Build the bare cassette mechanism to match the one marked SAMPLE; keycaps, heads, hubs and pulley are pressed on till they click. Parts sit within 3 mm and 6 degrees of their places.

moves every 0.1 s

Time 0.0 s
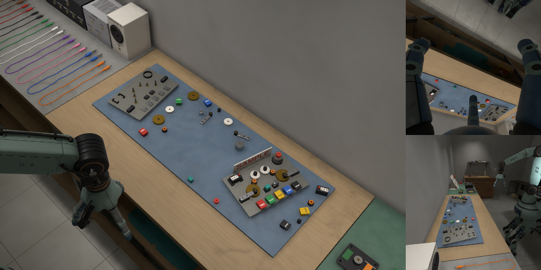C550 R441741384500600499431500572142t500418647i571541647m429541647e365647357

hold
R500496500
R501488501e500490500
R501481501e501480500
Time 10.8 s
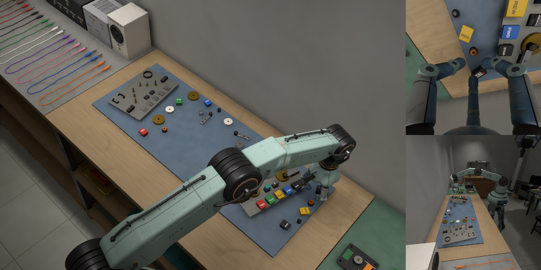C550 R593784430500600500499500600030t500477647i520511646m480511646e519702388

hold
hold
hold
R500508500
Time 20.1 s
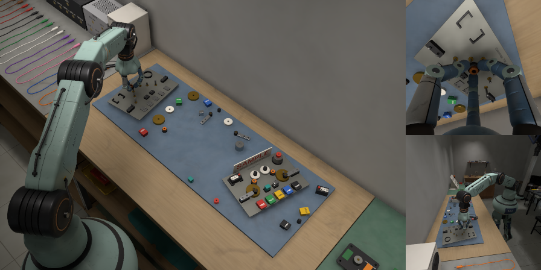C550 R433788551500600500525500597017t500485646i514508646m485508646e417703469

R504505498501500500500
R507510497
R506511497501500500500
R502510499
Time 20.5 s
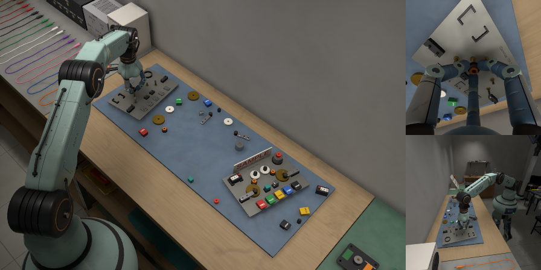C550 R434791550500600501525499597017t500485646i514508646m485508646e418702468

R500506500
hold
hold
hold
R500501500500500499500
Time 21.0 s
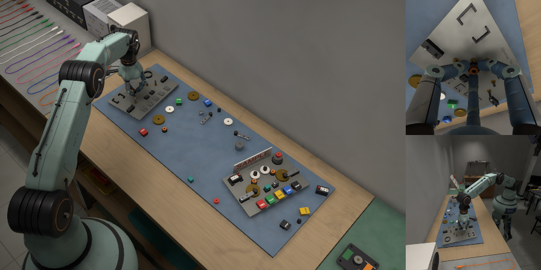C550 R435792550500600502525498597017t500485646i514508646m485508646e418703468

R501503500501500499500
R501505500
R500505500
R500506499
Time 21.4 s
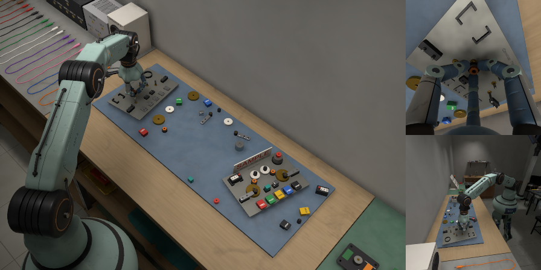C550 R435794550501600503525497597017t500485646i514508646m485508646e418703469

R500506500
R500506500
R500506500
R500505500
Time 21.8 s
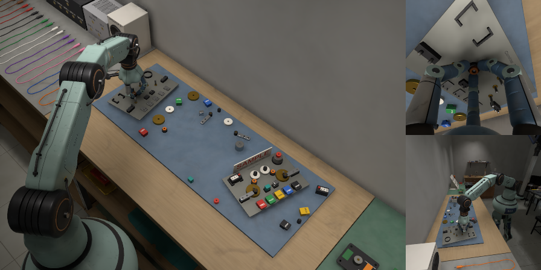C550 R435797550501600502525497597017t500485646i514508646m485508646e418704469

R500504500
hold
R500501500
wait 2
R500500500t500504498i495498498m505497498
Rt500501500i499500500m501499500
R500499500t500498500i501501500m499501500
R500498500t500496500i503502500m497502500
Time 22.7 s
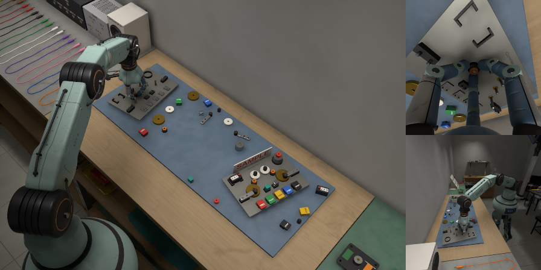C550 R435798550501600503525497597019t500484647i515509646m485509647e418705469

R500493500t500492500i506503500m494503500
R501485500t500485500i513507500m487507500
R505471497t500488500i510506500m490506500
R511462491i507504500
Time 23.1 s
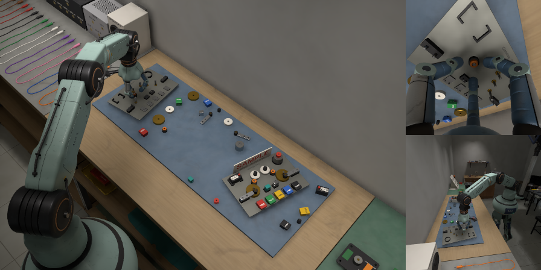C550 R435791550501600503525497597042t500471647i525514646m475514646e418700468

R526469477500498500500
R541484464499497500500
R550494458499497500500
R551498457499497500500
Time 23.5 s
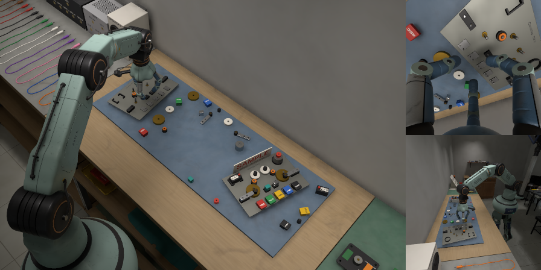C550 R451782536501600503521497598047t500469647i527516646m473516646e425685459

R550499457499496499500
R550499457499496499500
R550499457499496500500
R551500457499495500500
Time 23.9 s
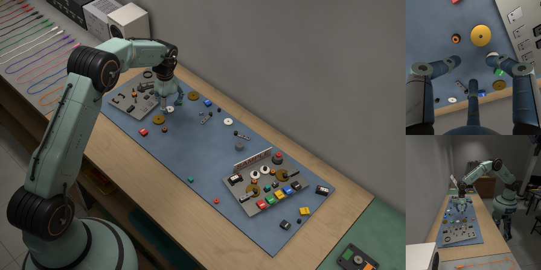C550 R473782518501600502515498599047t500469647i527516646m473516646e435677450

R550500457499495499500
R551500457499495499500
R551499457499495500500
R550500458499495500500
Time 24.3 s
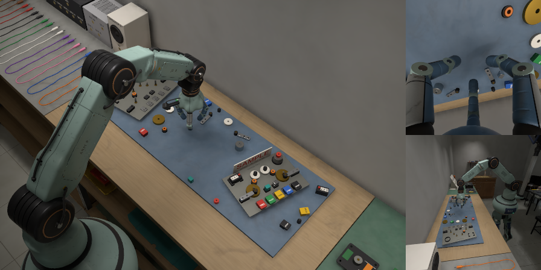C550 R492782501501600502509498600047t500469647i527516646m473516646e446675442

R550500457499495499500
R550500457499495499500
R549500458499496500500
R550500457499496500500
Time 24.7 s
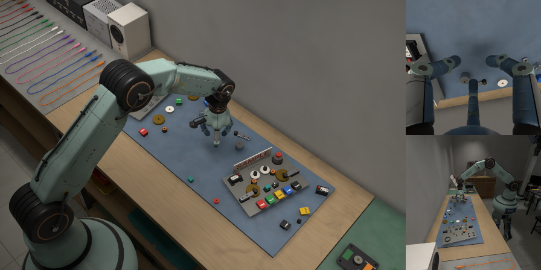C550 R517782480500600501500499600047t500469647i527516646m473516646e458676433

R551499457499495499500
R551500457499495499500
R551500457500496499500
R551500456500496499500
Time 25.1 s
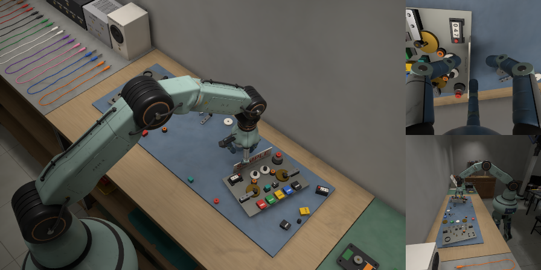C550 R539781462500600501493499600047t500469647i527516646m473516646e470682424

R550500457499496500500
R549501458499497500500
R545503462500498499500
R538506468500498499500
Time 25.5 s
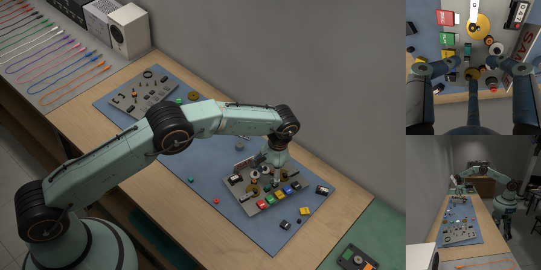C550 R560782444500600500489500599047t500469647i527516646m473516646e482694414

R524511479
R511514490499499499500
R504509497
hold
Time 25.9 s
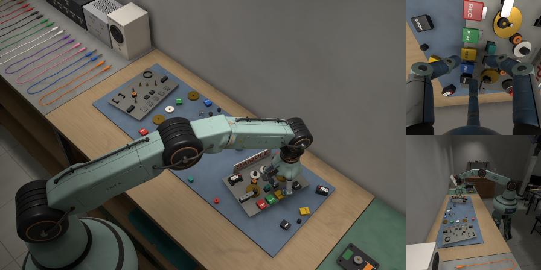C550 R567786438500600499487501599047t500469647i527516646m473516646e487702411

hold
hold
B495500500
B483500500
